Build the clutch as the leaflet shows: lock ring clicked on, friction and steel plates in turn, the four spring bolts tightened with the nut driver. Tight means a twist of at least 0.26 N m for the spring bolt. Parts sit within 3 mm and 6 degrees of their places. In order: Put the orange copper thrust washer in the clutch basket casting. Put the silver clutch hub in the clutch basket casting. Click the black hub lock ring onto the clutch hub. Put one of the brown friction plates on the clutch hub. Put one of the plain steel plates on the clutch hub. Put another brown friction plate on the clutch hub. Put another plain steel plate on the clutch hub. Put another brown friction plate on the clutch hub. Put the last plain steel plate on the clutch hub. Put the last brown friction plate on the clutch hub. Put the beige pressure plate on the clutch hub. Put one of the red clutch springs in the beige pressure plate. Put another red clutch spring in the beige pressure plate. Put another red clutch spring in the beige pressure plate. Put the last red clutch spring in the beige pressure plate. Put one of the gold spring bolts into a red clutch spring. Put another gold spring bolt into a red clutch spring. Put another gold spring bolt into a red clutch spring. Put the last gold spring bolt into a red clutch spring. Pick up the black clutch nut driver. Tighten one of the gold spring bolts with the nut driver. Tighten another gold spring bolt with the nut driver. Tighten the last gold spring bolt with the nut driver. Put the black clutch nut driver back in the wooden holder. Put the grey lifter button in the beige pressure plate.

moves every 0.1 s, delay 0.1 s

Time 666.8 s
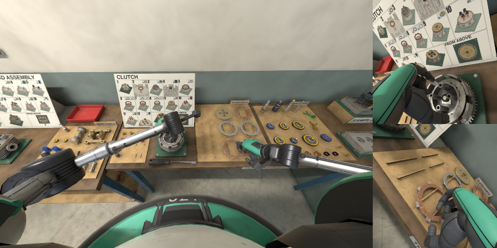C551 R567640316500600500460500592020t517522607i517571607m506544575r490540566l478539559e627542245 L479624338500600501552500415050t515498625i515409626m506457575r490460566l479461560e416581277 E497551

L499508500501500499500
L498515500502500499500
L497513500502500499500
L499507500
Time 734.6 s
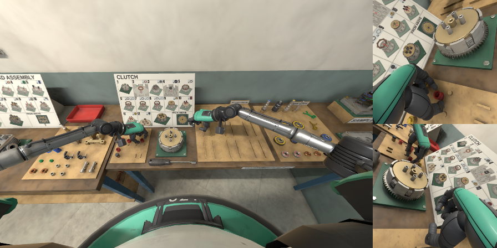C551 R512629350483598508411481541015t517526606i517568608m506543574r490540566l479539560e601569280 L439643341500600500430500428015t515474624i515432625m506456575r490460566l479461560e382559259 E497551

hold
Lt500498500i500503500
Lt500496500i500505500
Lt500496500i500505500
Lt500496500i500505500
Lt500496500i501505500
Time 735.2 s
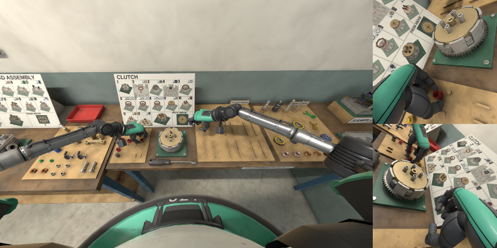C551 R512629350483598508411481541015t517526606i517568608m506543574r490540566l479539560e601569280 L439643341500600501430501428010t515471624i515436625m506456575r490460566l479461560e382559259 E497551

Li501505500
Lt500501500i500502500l500500499
Lt500496499i500505498m500500499
Lt501493498i501507497m500500497r500500497l501500497
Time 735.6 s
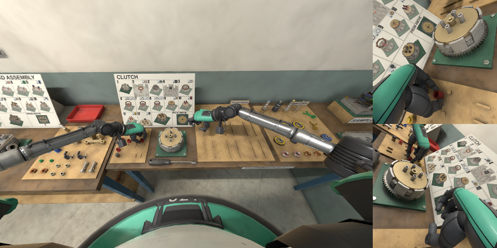C551 R512629350483598508411481541015t517526606i517568608m506543574r490540566l479539560e601569280 L439643341500600501430501428007t515470624i516439626m506456575r490460566l478461560e382559259 E497551

Li501506498
Lt501491498i501506499m500500497r500500497
L501498500m500500497r500500497l500500497
L502486500i501507498m500500497
